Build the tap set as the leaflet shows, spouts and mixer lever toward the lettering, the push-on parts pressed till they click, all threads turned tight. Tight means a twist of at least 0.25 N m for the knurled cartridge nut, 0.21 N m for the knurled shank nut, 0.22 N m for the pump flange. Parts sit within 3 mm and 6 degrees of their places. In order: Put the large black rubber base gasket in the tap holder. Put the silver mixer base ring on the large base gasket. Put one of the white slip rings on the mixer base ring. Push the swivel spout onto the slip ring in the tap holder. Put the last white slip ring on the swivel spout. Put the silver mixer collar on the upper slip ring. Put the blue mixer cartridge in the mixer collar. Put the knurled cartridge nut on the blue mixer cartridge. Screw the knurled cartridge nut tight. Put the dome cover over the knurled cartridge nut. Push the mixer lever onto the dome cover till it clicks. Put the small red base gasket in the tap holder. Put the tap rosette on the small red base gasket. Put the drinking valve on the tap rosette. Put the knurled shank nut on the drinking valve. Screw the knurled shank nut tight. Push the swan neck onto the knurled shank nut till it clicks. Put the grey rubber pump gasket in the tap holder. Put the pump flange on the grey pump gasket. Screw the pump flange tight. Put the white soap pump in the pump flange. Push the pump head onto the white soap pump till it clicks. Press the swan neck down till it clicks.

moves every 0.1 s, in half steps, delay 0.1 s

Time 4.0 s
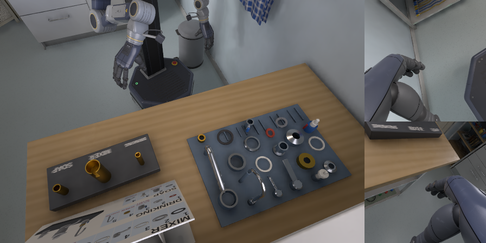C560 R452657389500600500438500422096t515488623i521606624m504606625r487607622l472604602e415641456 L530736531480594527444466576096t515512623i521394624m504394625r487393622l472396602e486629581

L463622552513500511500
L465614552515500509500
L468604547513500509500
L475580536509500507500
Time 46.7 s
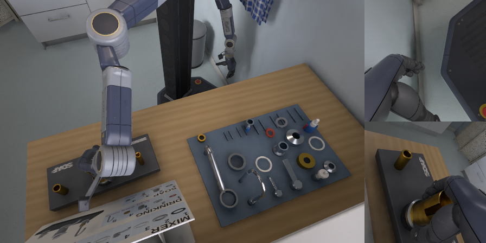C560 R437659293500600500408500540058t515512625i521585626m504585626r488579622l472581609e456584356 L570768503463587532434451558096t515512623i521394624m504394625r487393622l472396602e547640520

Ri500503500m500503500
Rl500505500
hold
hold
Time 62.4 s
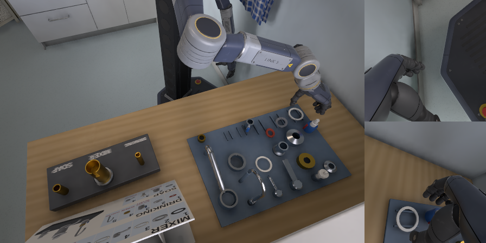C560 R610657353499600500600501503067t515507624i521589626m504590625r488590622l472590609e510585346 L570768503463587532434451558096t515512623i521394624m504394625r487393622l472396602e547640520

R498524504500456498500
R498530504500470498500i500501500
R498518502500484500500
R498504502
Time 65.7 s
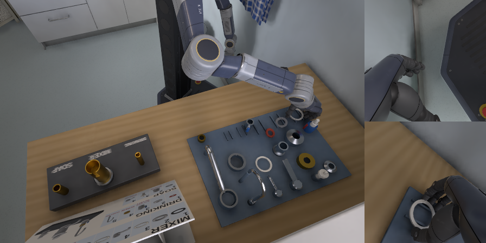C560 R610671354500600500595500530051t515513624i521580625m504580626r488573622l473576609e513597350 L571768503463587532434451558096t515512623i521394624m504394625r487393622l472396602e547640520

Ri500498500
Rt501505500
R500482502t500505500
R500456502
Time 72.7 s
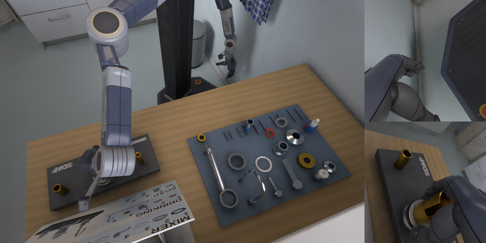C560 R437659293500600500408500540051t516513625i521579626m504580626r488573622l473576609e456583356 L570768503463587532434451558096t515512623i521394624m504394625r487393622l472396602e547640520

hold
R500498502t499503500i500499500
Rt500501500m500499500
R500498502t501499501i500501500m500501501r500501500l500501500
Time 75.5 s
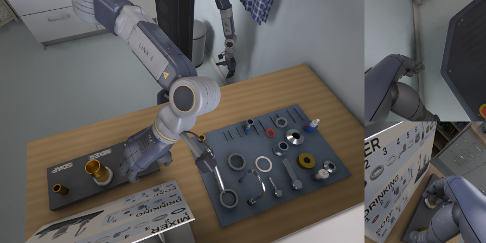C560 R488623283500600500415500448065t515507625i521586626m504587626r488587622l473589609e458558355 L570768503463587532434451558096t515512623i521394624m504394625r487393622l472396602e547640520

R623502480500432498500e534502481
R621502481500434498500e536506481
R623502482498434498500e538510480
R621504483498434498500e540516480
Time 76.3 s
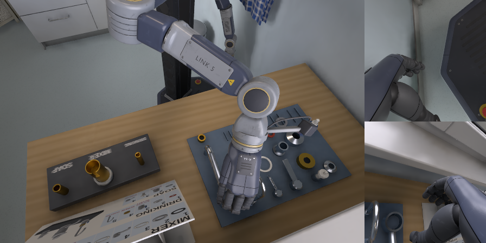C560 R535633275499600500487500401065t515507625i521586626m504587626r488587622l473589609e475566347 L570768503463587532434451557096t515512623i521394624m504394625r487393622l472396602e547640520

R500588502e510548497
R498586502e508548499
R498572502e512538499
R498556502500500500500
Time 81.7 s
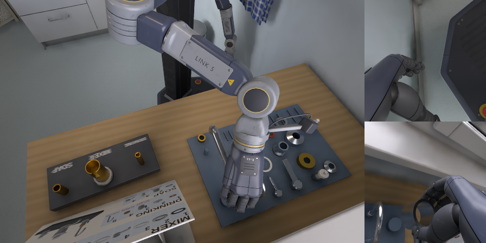C560 R535628275500600500487500401046t515516624i522577625m504577625r488569622l473571609e474564347 L570768503463587532434451557096t515512623i521394624m504394625r487393622l472396602e547640520

B499504490
B495511473
B491518457
B489523446
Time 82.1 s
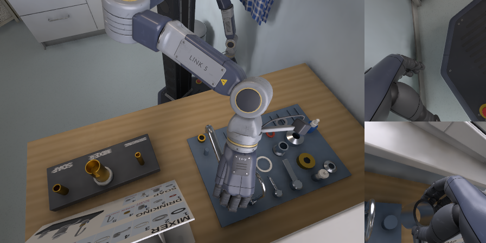C560 R525629276500600500482500402046t515516624i522577625m504577625r488569622l473571609e466564355 L573768503465587535438451561096t515512623i521394624m504394625r487393622l472396602e552640522

B489524442
B490523446
Rt504535490i498478495 B492518457
B495511472
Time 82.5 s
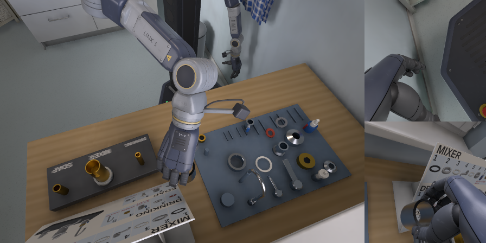C560 R495627290500600499466499406046t515516624i522577625m504577625r488569622l473571609e451565375 L581768504471587539449451571096t515512623i521394624m504394625r487393622l472396602e564640526

hold
hold
hold
hold
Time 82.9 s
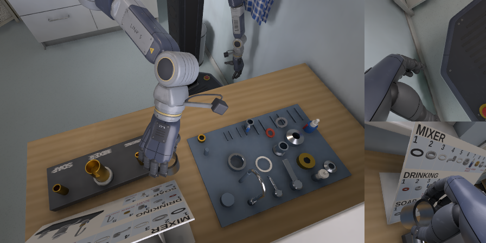C560 R490628292500600500463500407046t517516625i521577625m504576625r488569622l473571609e450565377 L583768503473587541451451572096t515512623i521394624m504394625r487393622l472396602e565641526

hold
R471488507500494502500
R436484504502488504500
R402480503502484504500t500535490m501488497
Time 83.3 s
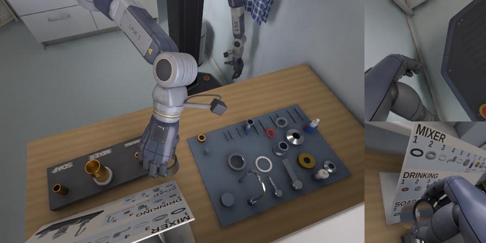C560 R486627292499600500466499406046t518516625i521577625m504576625r488569622l473571609e446564380 L583768503473587540451451572096t515512623i521394624m504394625r487393622l472396602e565640526

R382476505503480506500e441490552
R374472508503478506500e446492549
R376472508503478506500e452502549
R380480507503478506500e462512542
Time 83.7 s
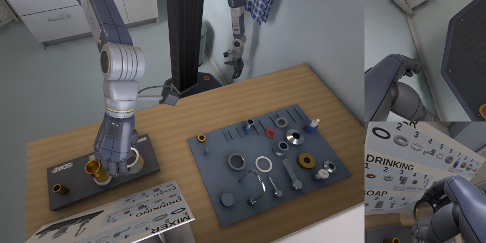C560 R459622293495600501480500402046t516516625i521577625m504576626r488569622l473571609e433564391 L583768503473587541451451572096t515512623i521394624m504394625r487393622l472396602e565640526

R388490507501480508500e471518533
R424514505501486506500e484524518
R462534504e494526505
R488526503500498502500e498516502
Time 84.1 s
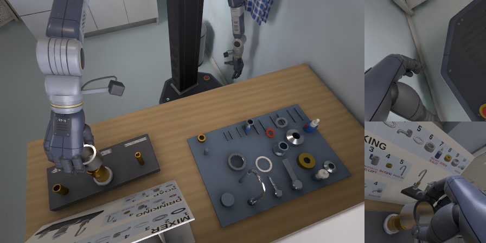C560 R438625294491600500493500400046t515516625i521577625m504577626r488569622l473571609e429569396 L583768503473587540451451572096t515512623i521394624m504394625r487393622l472396602e565640526

R498506504500498502500e500506498
R502496504e502498498
hold
hold
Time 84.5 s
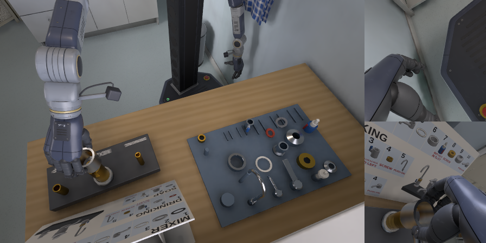C560 R438626294491600500494500400046t515516625i521577625m504577626r488569622l473571609e429569397 L583768503473587540451451572096t515512623i521394624m504394625r487393622l472396602e565641526

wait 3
R500496504
hold
hold
R500496504
hold
R500504502502500504500
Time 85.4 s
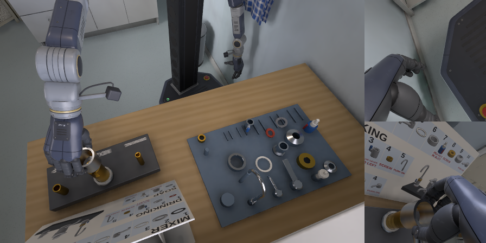C560 R438626294491600500494500400046t515516625i521577625m504577626r488569622l473571609e429569397 L583768503473587541451451572096t515512623i521394624m504394625r487393622l472396602e565641526

R498518498505502510500
R498520496505502512500
hold
R500498502
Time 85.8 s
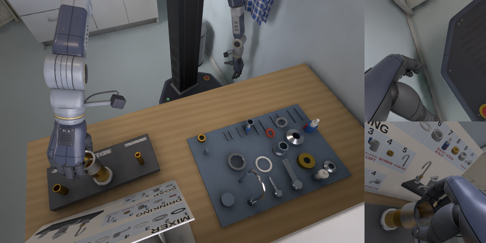C560 R437630293485599503493502400046t515516625i521577625m504577626r488569622l473571609e431570394 L583768503473587541451451572096t515512623i521394624m504394625r487393622l472396602e565641526

hold
hold
hold
R502502504t502535490m501486496
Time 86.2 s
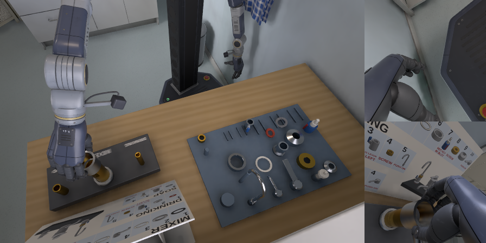C560 R437630293485599503493502400046t515516625i521577625m504577626r488569622l473571609e431570394 L583768503473587540451451572096t515512623i521394624m504394625r487393622l472396602e565641526

R502508504
R500510504
R500510504
R500504504
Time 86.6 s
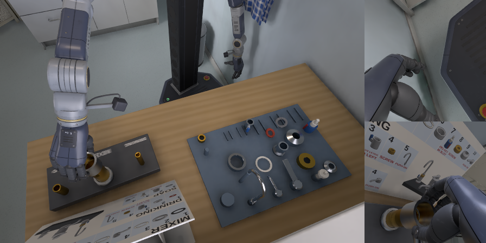C560 R437633293485599503493502400046t515516625i521577625m505577626r488569622l473571609e431572394 L583768503473587541451451572096t515512623i521394624m504394625r487393622l472396602e565641526

hold
hold
hold
R500516504
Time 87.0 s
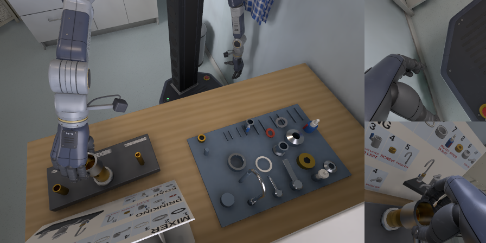C560 R437633293485599503493501400046t515516625i521577625m505576626r488569622l473571609e431572394 L583768503473587540451451572096t515512623i521394624m504394625r487393622l472396602e565641526

R500536504
R500546502e506520495
R500546502e506518497
R502544504e506522497
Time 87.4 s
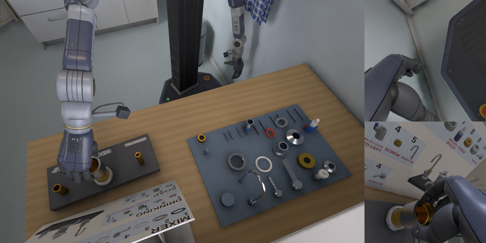C560 R437643293485599503493502400046t515516625i521577625m505576626r488569622l473571609e431576393 L583768503473587541451451572096t515512623i521394624m504394625r487393622l472396602e565640526

R502542504e507524493
R502540504e508522495
R500532502e508518495
R500516504
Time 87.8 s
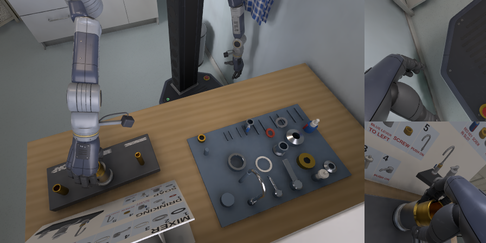C560 R437653293485599503493502400046t515516625i521577625m505576626r488569622l473571609e433581393 L583768503473587541451451572096t515512623i521394624m504394625r487393622l472396602e565640526

hold
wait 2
R500498502500500500500t501527494i499483497m500489497
Rt500509499i500494499m500496499
Rt500499500i500501500m500501500r500501500l500501500
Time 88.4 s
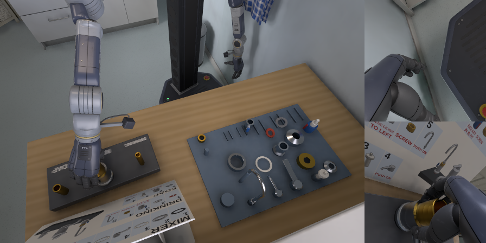C560 R437653293485599502493501400047t515515625i521577625m504576626r488569622l473571609e433582393 L583768503473587540451451572096t515512623i521394624m504394625r487393622l472396602e565640526

Rt500498500i500502500m500502500r500503500l500503500
Rt500498500i500504500m500504500r500504500l500504500
Rt500497500i500504500m500504500r500505500l500505500
Rt500492499i500508500m500508499r500513500l500514500
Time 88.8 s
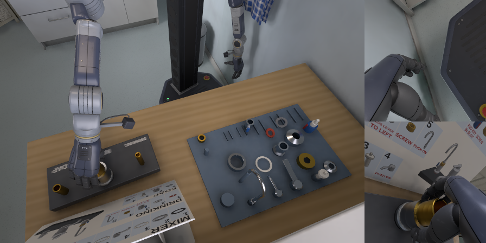C560 R437653293485599503493502400056t515511625i521582625m505581626r488574622l472576609e433582393 L583768503473587540451451572096t515512623i521394624m504394625r487393622l472396602e565640526

Rt500495499i500505500m500505499r500513500l500513500
Rt500498500i500502500
hold
hold
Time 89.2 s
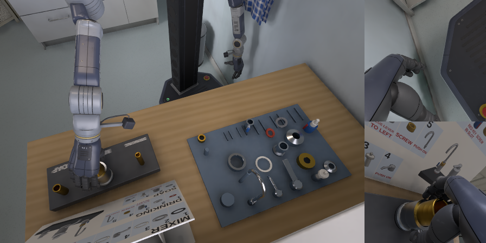C560 R437653293485599503493502400063t515508624i521586625m504585625r488586622l472588609e433582393 L583768503473587540451451572096t515512623i521394624m504394625r487393622l472396602e565640526

Rt500501500
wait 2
R500492502
R500466502
R500438504
R500428504
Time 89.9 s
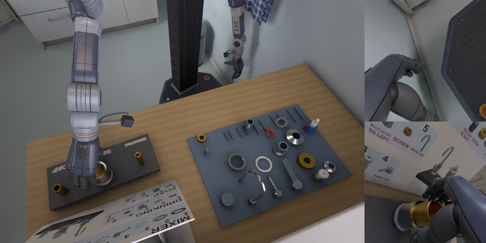C560 R437646293485599503493501400063t515508624i521586625m504585625r488586622l472588609e432578393 L583768503473587541451451572096t515512623i521394624m504394625r487393622l472396602e565640526

R502436504e494464503
R502462502
hold
hold
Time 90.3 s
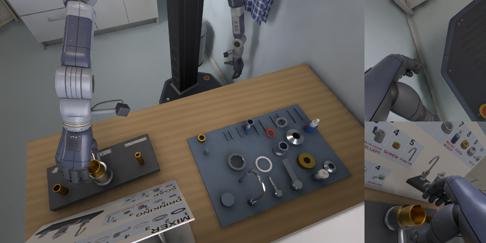C560 R437638293485599503493502400063t515508624i521586625m504585625r488586622l472588609e431574394 L583768503473587540451451572096t515512623i521394624m504394625r487393622l472396602e565641526

hold
R500498504
hold
Ri500501500m500499500
Rt500495501i498506501m500489498r500493499l500498500
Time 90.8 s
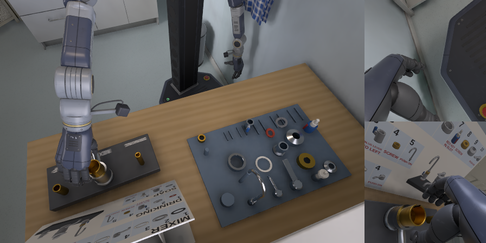C560 R437638293485599503493502400063t515508624i521586625m504585625r488586622l472588609e431574394 L583768503473587540451451572096t515512623i521394624m504394625r487393622l472396602e565641526

Rt500488500i496513500m500467480r500473489l502481500
Rt500483499i495516499m501462461r501457466l506459487
Rt500485498i496513498m502474456r502465451l507455464
Rr502484459l503474453
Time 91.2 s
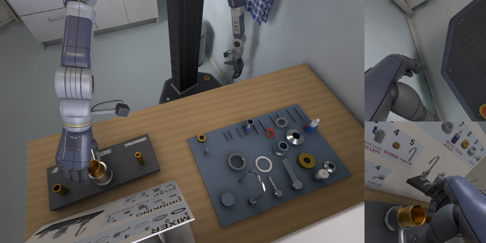C560 R437638293485599503493502400066t515494624i517602625m505548595r489548598l477555603e431574394 L583768503473587540451451572096t515512623i521394624m504394625r487393622l472396602e565641526

Rm501499489r501497480
Rm500500496l500501488
Rr500500498l501500498
R516496504500498500500t500508501i500492501l501500498
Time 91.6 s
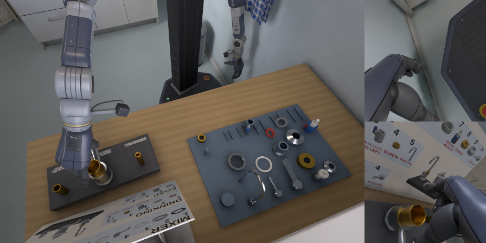C560 R437638293485599503493502400072t515488623i515604624m506544575r490540568l479539562e431574394 L583768503473587540451451572096t515512623i521394624m504394625r487393622l472396602e565641526

R545496506500494498500t500512501i500488501
R579496509500488496500t500513501i500489500
R608494512500484496500t500511497i500494498e511490487
R622492515500482496500t500506498i499496495e516484478
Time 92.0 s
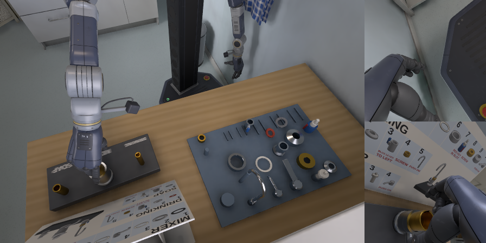C560 R450638294487599502499502400052t515501624i515591626m506544574r490540566l479539560e432573392 L583768503473587540451451572096t515512623i521394624m504394625r487393622l472396602e565640526

R626494514500482496500t500505494i500496494
R626494514500482496500t500506502i500493501m500500499r500500499l500500499
R624492514500482496500t500499500i500500498m500499500e533498469
R624494512500482496500t500502498i500499499e539496464
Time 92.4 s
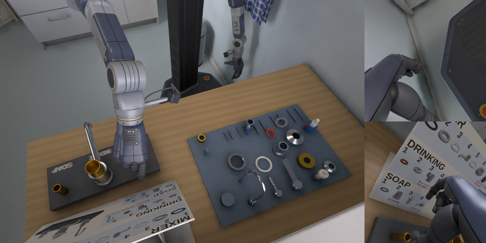C560 R478637296489599500513501401041t515508622i515585623m506544574r490540566l479539560e438571386 L583768503473587540451451572096t515512623i521394624m504394625r487393622l472396602e565640526

R626494514502482496500t500499496i500502497e545498462
R626492514502482496500t499500497r500500501e549502461
R626492514499482494500i500501499e553502463
R626494514499482494500e559502462
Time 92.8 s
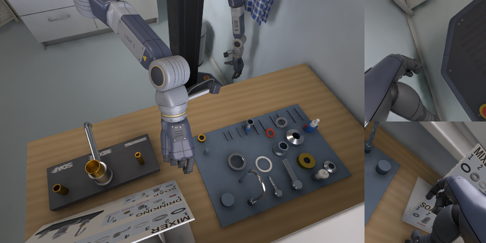C560 R506636298492600499527501404042t515508619i515586620m506543574r490540566l479539559e449571378 L583768503473587540451451572096t515512623i521394624m504394625r487393622l472396602e565641526

R624494512502482496500t500499500e567504464
R624492512502482496500e571506465
R626492514500482496500e577508469
R626494514500482496500e582508472
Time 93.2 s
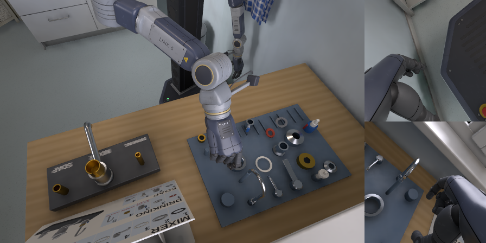C560 R534635300496600499540501408042t515507619i515586619m506543574r490540566l479539559e464572370 L583768503473587540451451572096t515512623i521394624m504394625r487393622l472396602e565641526

R624494512502482496500e586508478
R618504513502484496500e589514484
R606522512500486496500e583522490
R575548509500488496500e562536498
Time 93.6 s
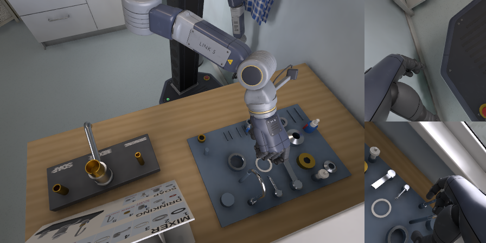C560 R562635303499600500552501414042t515507619i515586619m506543574r490540566l479539559e484575366 L583768503473587540451451572096t515512623i521394624m504394625r487393622l472396602e565640526

R535572505e536542503
R508584501e521544506
R498586502e515550509
R498580502e517544508 L500500500
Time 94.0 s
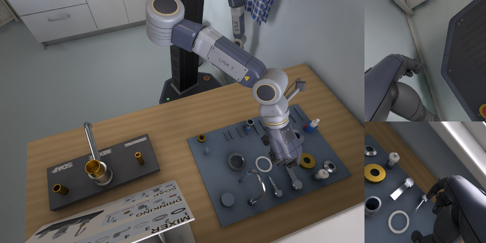C560 R569654303500600501555501417042t515507619i515586619m506543574r490540566l479539559e490585367 L583768503473587540451451572096t515512623i521394624m504394625r487393622l472396602e565640526

R498568502e515536509
R498544502e511524507
R498516502
hold
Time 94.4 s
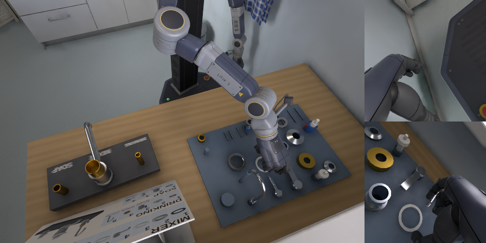C560 R569665303500600500555501417042t515507619i515586619m506543574r490540566l479539559e493591368 L583768503473587540451451572096t515512623i521394624m504394625r487393622l472396602e565640526

hold
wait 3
R498498500
hold
hold
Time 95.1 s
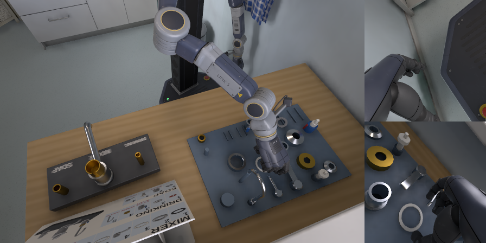C560 R569665303500600500555500417042t515507619i515586619m506543574r490540566l479539559e492591368 L583768503473587540451451572096t515512623i521394624m504394625r487393622l472396602e565640526

hold
R501520508
R503540512
R501544508
